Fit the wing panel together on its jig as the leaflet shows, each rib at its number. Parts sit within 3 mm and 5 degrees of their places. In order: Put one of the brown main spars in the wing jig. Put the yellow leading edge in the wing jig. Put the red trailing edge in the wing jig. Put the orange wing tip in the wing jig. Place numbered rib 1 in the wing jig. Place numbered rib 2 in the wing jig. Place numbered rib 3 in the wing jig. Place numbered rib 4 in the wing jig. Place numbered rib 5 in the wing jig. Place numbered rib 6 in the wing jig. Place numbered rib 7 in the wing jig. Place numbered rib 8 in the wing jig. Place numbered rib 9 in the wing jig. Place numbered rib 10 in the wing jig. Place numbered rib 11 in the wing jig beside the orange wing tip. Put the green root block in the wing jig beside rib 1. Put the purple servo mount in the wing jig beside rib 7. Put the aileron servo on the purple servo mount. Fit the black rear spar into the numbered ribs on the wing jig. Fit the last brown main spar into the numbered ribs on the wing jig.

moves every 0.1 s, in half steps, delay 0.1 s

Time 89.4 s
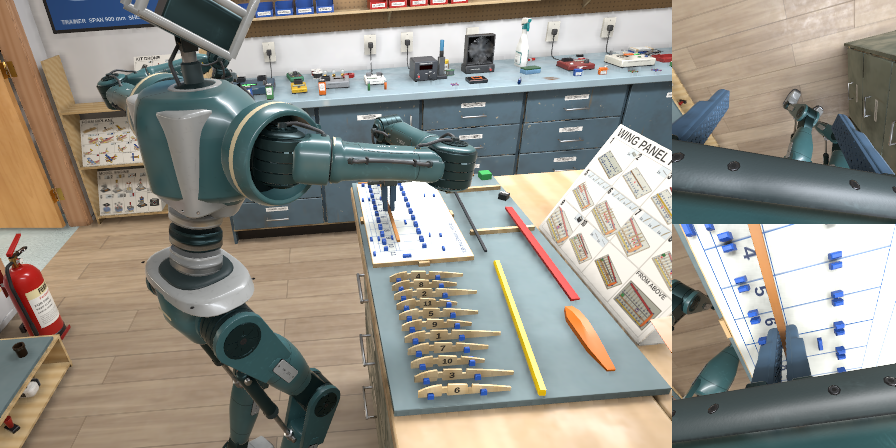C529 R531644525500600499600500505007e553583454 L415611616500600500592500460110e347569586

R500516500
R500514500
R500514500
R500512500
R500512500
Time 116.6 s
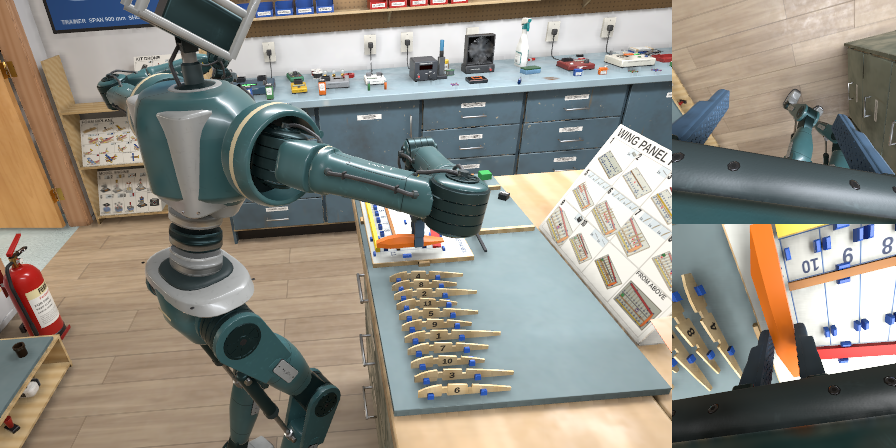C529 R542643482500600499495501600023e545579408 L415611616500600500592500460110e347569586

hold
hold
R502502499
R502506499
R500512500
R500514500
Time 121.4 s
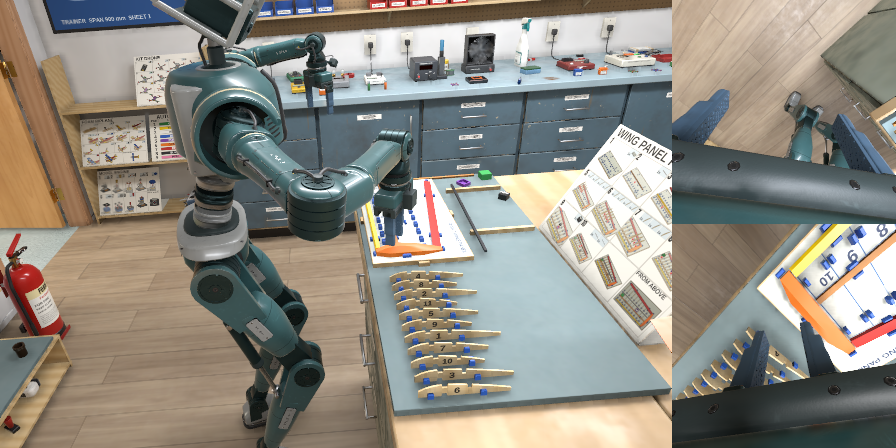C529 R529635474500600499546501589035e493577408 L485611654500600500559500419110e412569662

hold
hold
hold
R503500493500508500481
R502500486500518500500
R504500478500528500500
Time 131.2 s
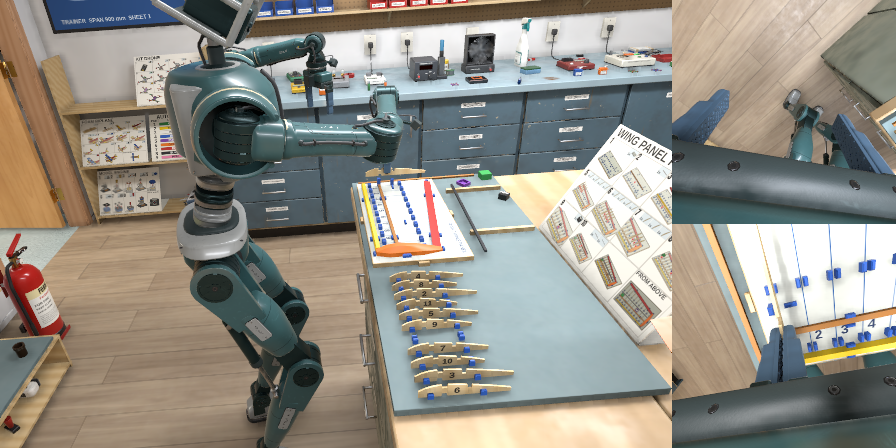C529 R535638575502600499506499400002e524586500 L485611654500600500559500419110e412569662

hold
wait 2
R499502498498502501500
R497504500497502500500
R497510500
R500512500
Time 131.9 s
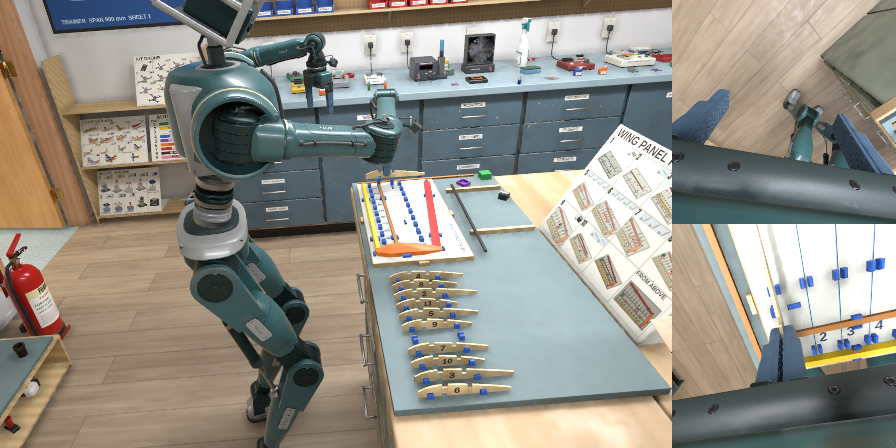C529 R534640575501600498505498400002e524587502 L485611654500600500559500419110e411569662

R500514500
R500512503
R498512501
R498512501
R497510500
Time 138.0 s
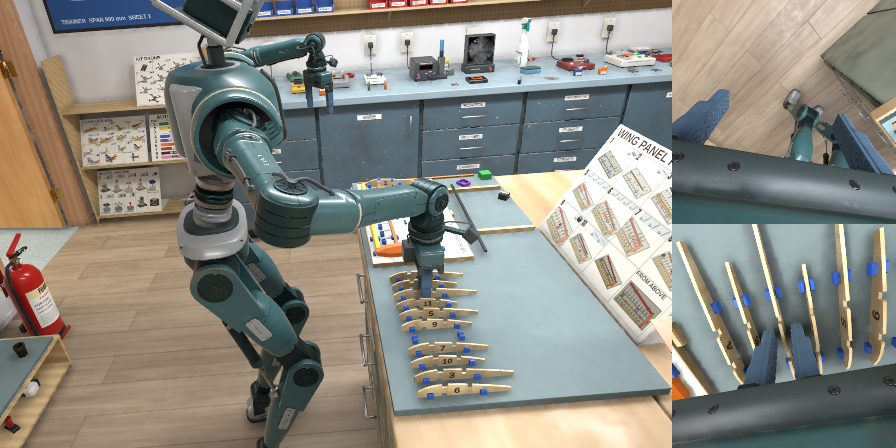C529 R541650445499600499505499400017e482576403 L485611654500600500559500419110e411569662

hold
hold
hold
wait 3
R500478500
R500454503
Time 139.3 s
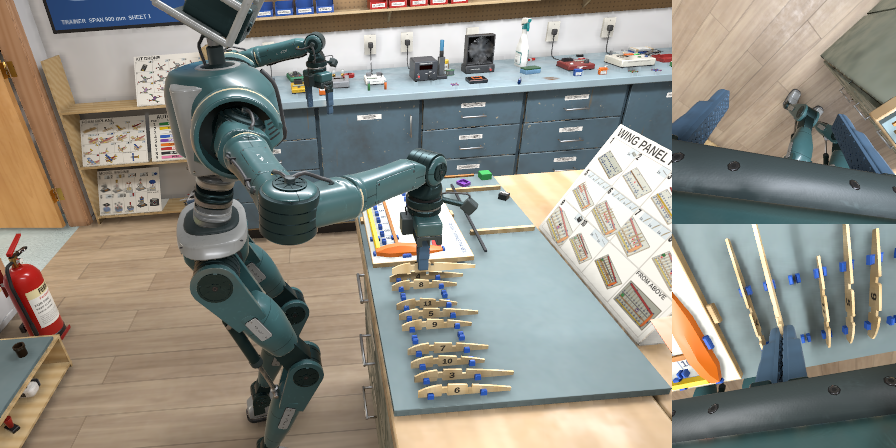C529 R540637453499600499506499400002e485575404 L485611654500600500559500419110e411569662

R495494612
R493500616
R494500618
R494500618
R493500616
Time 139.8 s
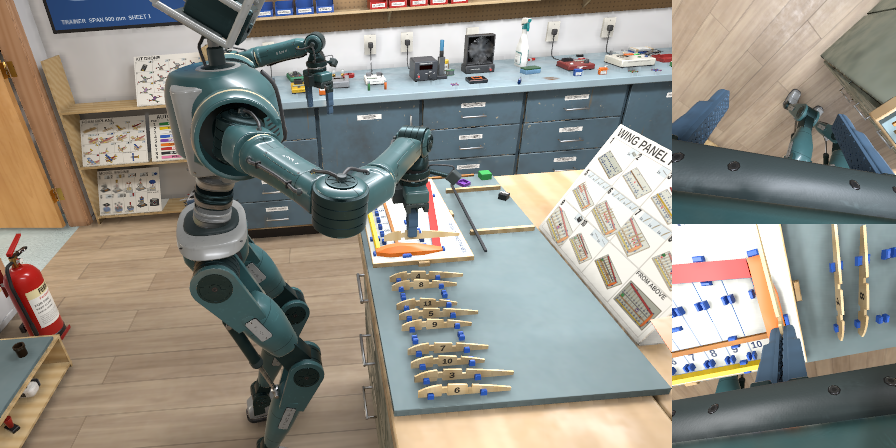C529 R539636482499600499506499400002e504581416 L485611654500600500559500419110e412570662

R493502616
R494500615e561510592
R493500616
R493500616
R493500616
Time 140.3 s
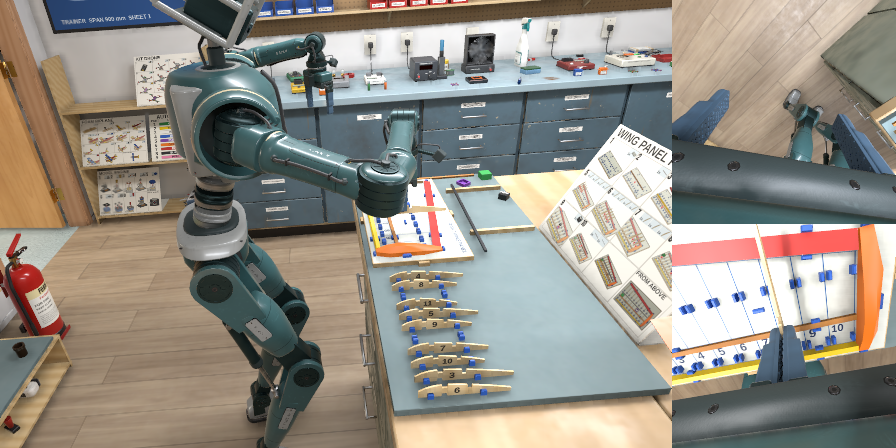C529 R537636513500600499506499400002e521585440 L485611654500600500559501419110e412570662

R493500616
R493500616
R493500616
R494502611
R494506605
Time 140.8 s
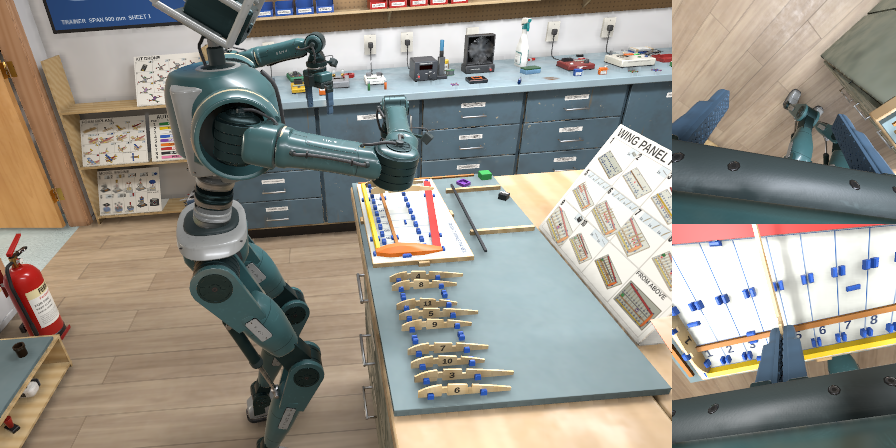C529 R536636543500600498506498400002e529587469 L485611654500600500559501419110e412570662

R495512595
R495520582
R497528554
R500530524
R502520506
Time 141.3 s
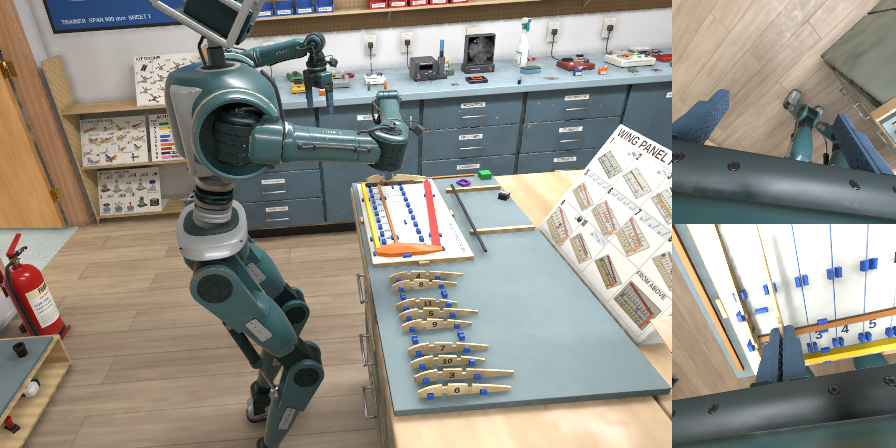C529 R534640566500600498506498400002e527587492 L485611654500600500559500419110e412570662

hold
hold
hold
R499504498500502500500
R499506498
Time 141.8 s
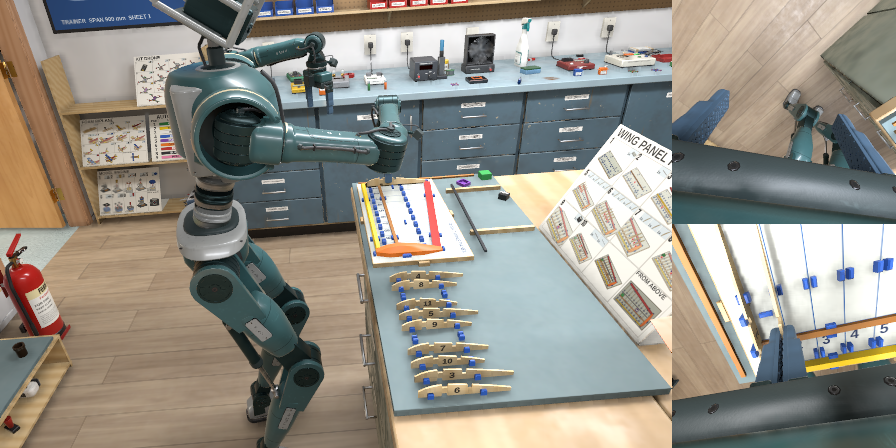C529 R535642567501600499506499400002e526588492 L485611654500600500559500419110e412570662

R499510498
R500512500
R497512500
R496508501499500498500
R497508500
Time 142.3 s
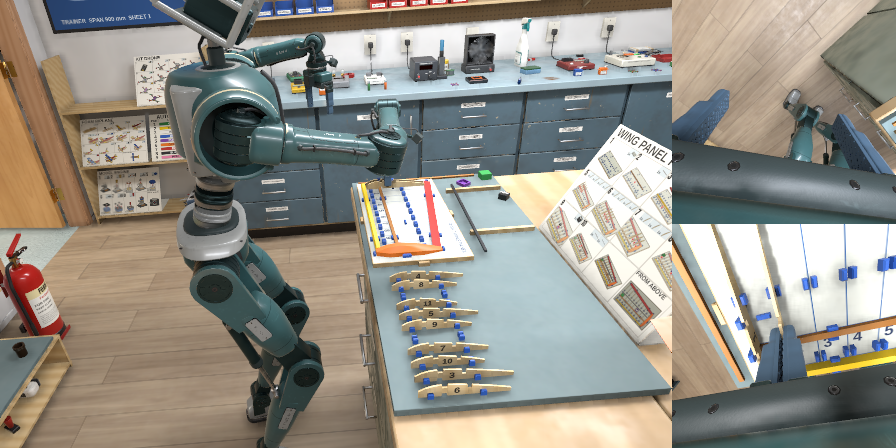C529 R534645566501600499505499400002e526590492 L485611654500600500559500419110e412570662

R500510500
R502512499
R500510500
R500506500
hold
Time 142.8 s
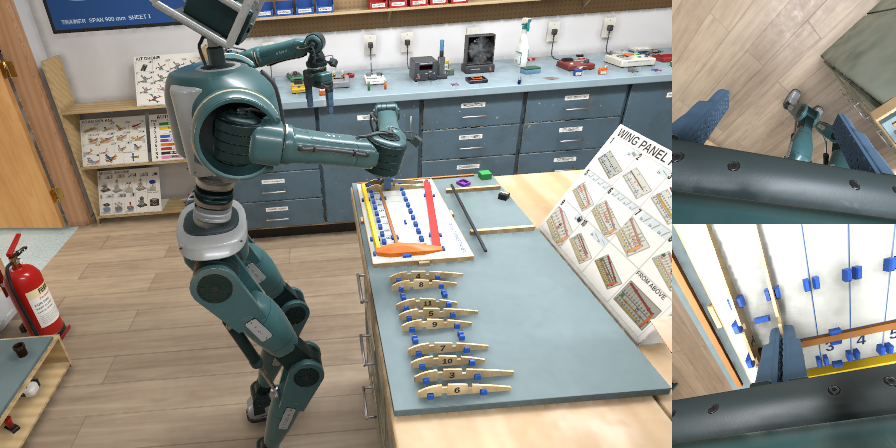C529 R534647566501600498505498400002e526591492 L485611654500600500559500419110e412570662

hold
R500502500500500500512
hold
hold
hold
hold
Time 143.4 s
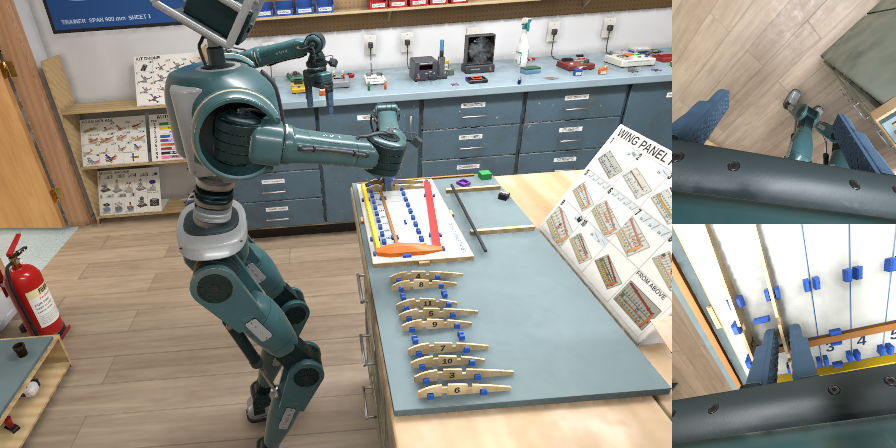C529 R534647566501600498505498400014e526591492 L485611654500600500559500419110e412570662

hold
R500476497
R502456489
R504454460
R504468430500500500503
R507480407
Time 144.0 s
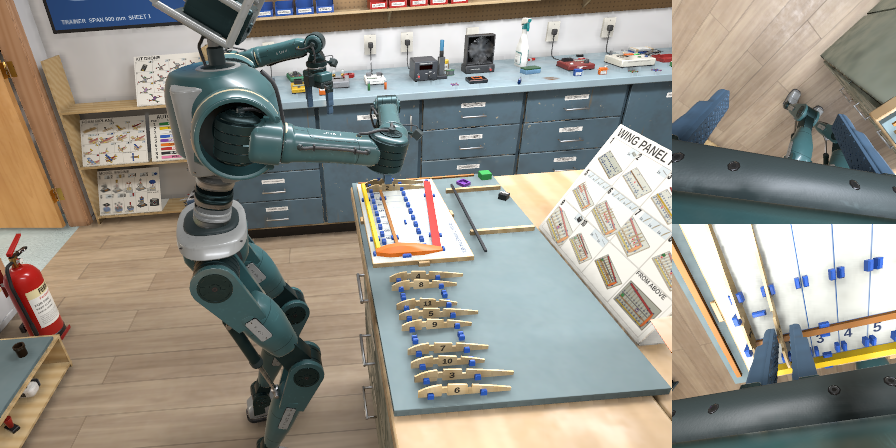C529 R534641563501600498505498400014e527588489 L485611654500600500559500419110e412570662

R507490394
R507496387
R506500385
R507502384
R507502384
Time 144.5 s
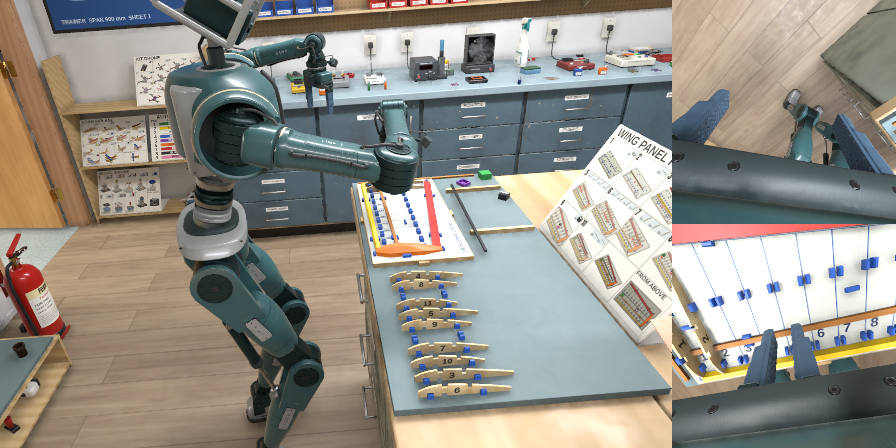C529 R536638536501600499505499400017e528587462 L485611654500600500559500419110e412570662

R507500384
R507500384
R507500384
R506500385
R505502383
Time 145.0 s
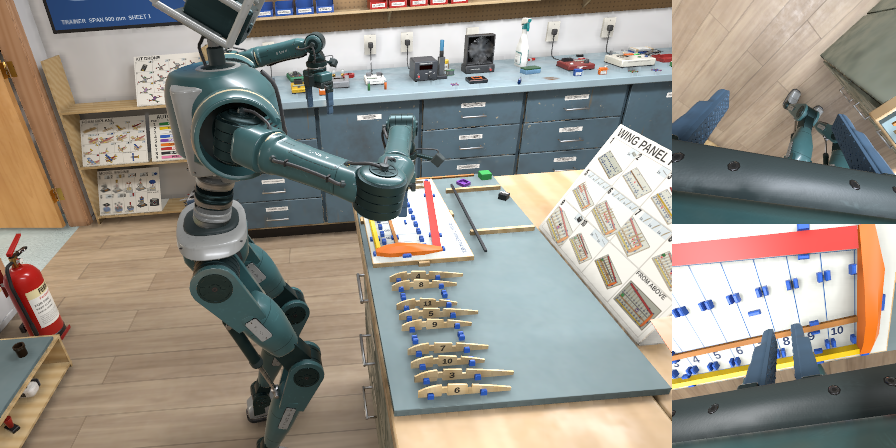C529 R537638505501600499505499400017e517585433 L485611654500600500559500419110e412570662

R507500384
R507500384
R506500385
R506500385
R507500384
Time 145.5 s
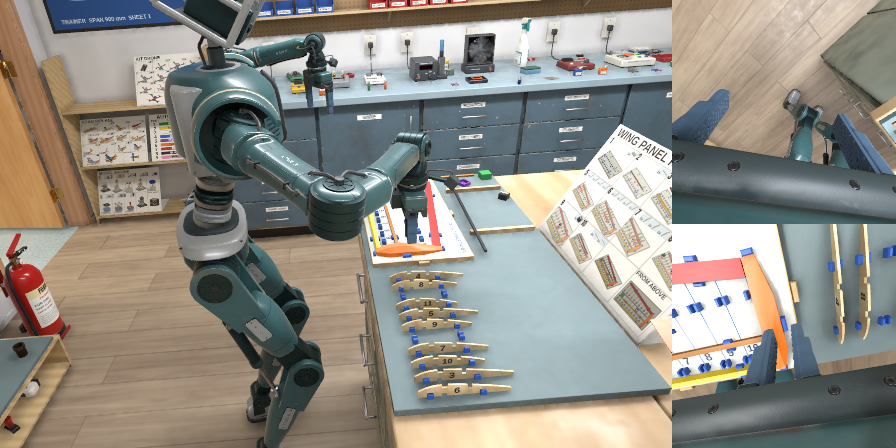C529 R538638475500600499505499400017e498580412 L485611654500600500559500419110e412570662

R507500384
R506500385
R507498384
R507498384
R507500384
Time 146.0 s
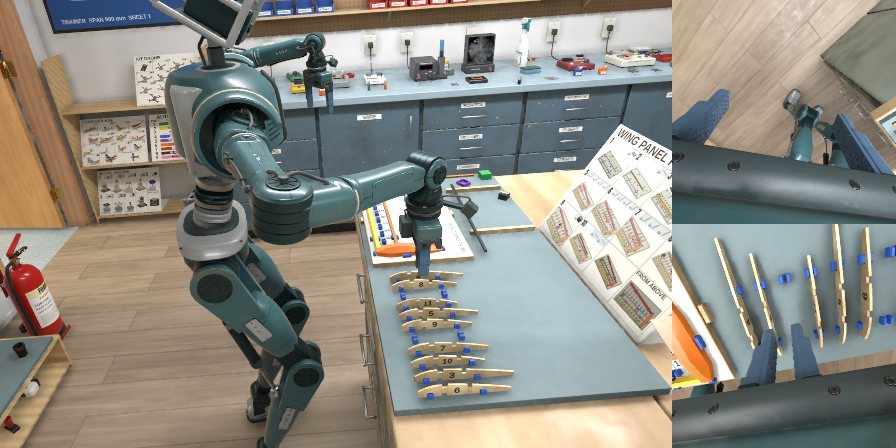C529 R540638445500600499505499400017e480574401 L485611654500600500559500419110e412570662

R506500385
R506500385
R507500387
R505502388
R506504395
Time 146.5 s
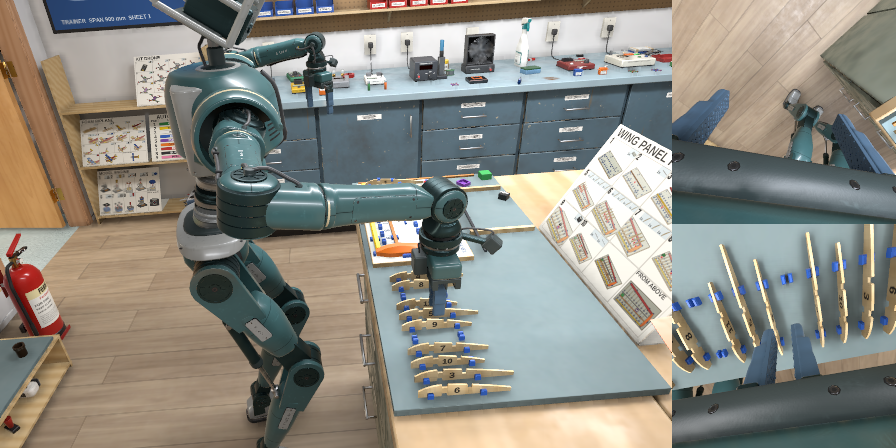C529 R542638414499600499505499400017e470569398 L485611654500600500559500419110e412570662

R504510403
R505516418
R503524446500500500500
R503526473
R501518492
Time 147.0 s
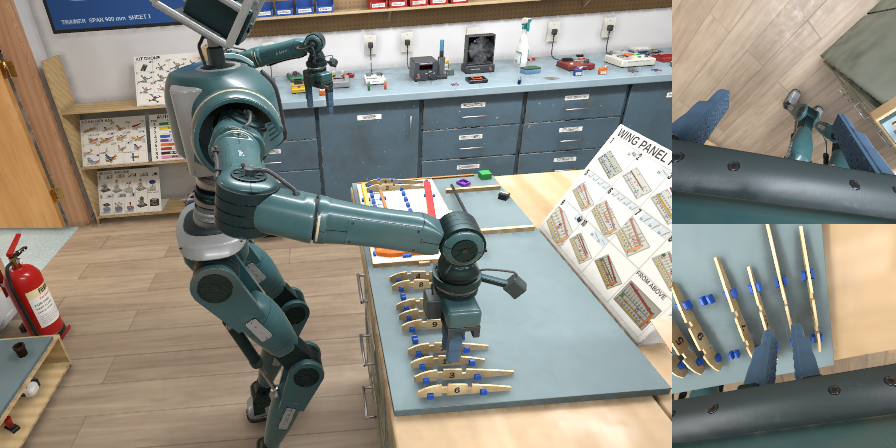C529 R543641392499600500505500400017e470569398 L485611654500600500559500419110e412570662

hold
hold
hold
R503508500499500498500
R506516501
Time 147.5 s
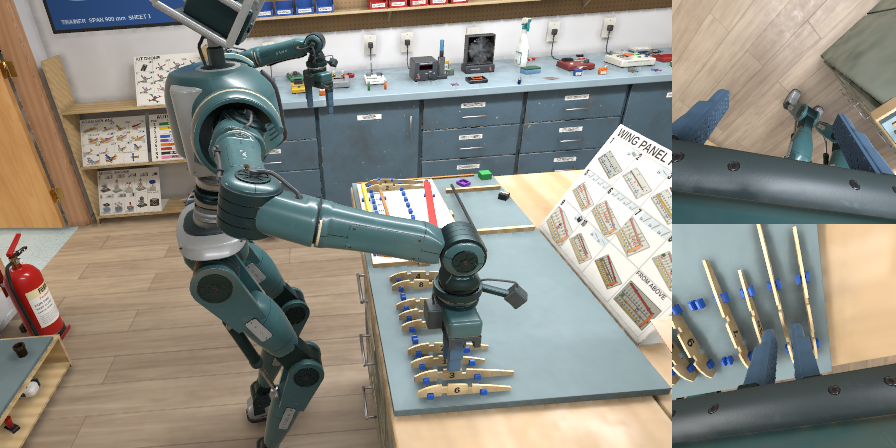C529 R543644391499600499505499400017e471570399 L485611654500600500559500419110e412570662

R503526500
R502528499
R500524500
R501516502
R500508500
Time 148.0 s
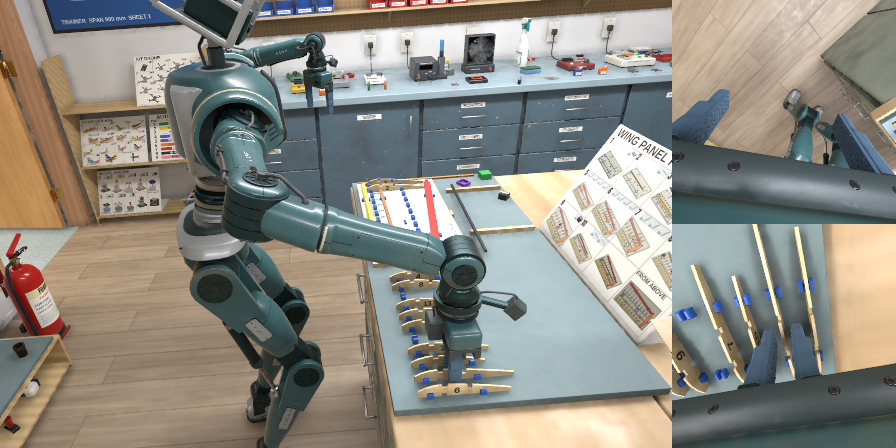C529 R543650391500600499505499400017e472571399 L485611654500600500559500419110e412570662

hold
R500500500
R500500500500500500483
hold
hold
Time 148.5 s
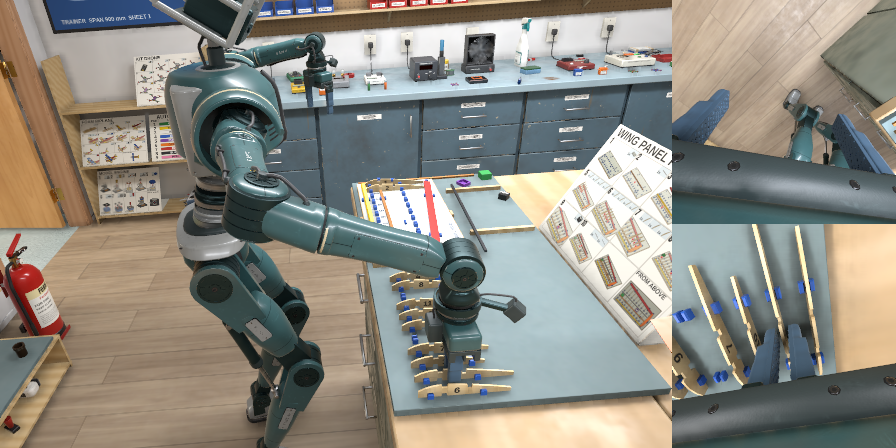C529 R543650391500600499505499400007e473571399 L485611654500600500559500419110e412570662

hold
hold
hold
R500478500
R500454503
R498440518
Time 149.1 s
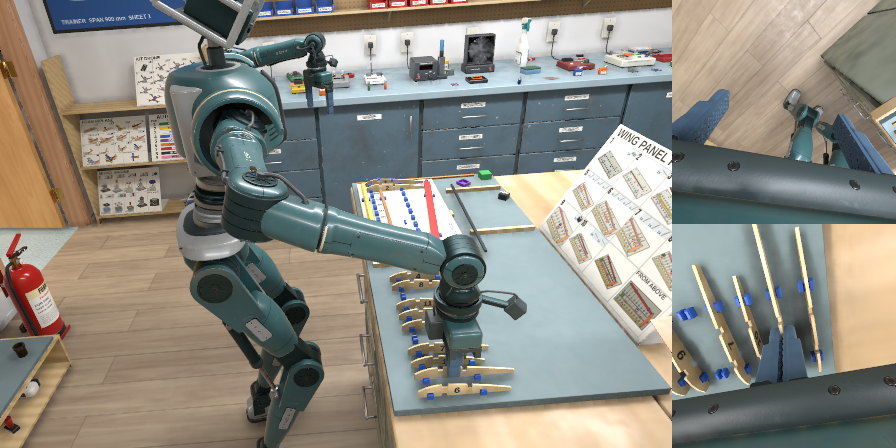C529 R543647391500600499505499400002e472571399 L485611654500600500559500419110e412570662

R495442538
R495454565
R494470588
R493486603
R495496610
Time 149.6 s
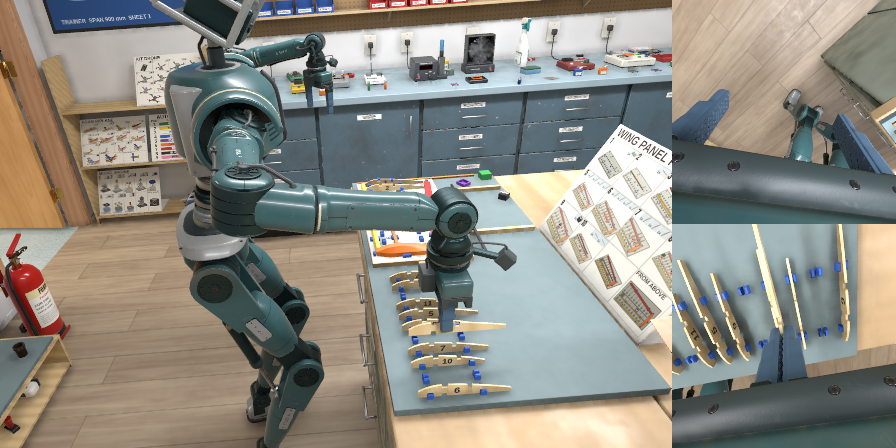C529 R542636406500600498505498400002e469568398 L485611654500600500559500419110e412570662

R493502613
R493500613
R494500615
R494502615
R494502615
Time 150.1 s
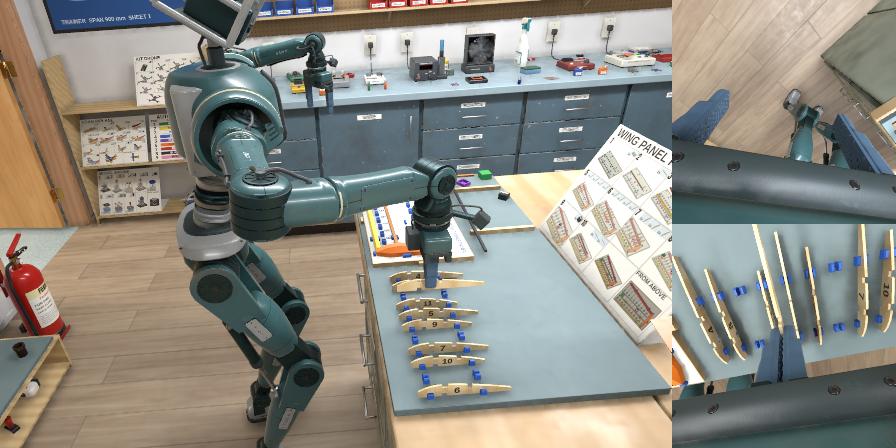C529 R541636436500600499505499400002e474571400 L485611654500600500559500419110e412570662

R493502613
R493500613e563526529
R494500615e569528537
R494500615e572530545
R494502615e576528554
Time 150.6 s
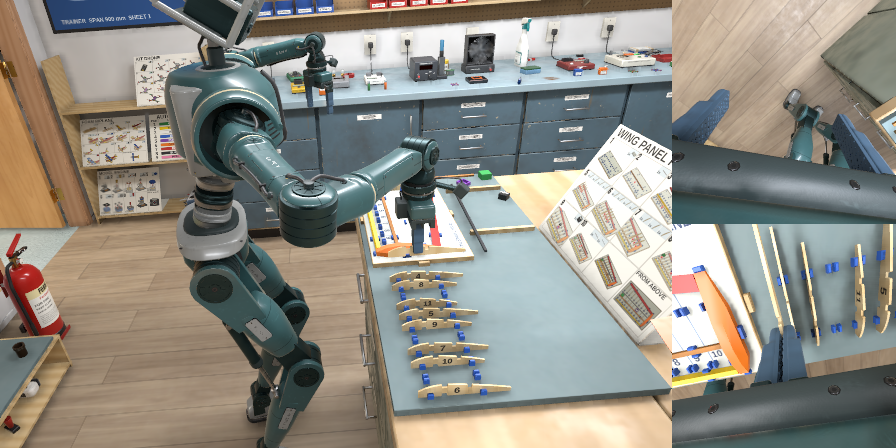C529 R539636466501600499505499400002e490579406 L485611654500600500559500419110e412570662

R493502613e574530562
R493500613e573530571
R494500615e571526577
R494500615
R493500613
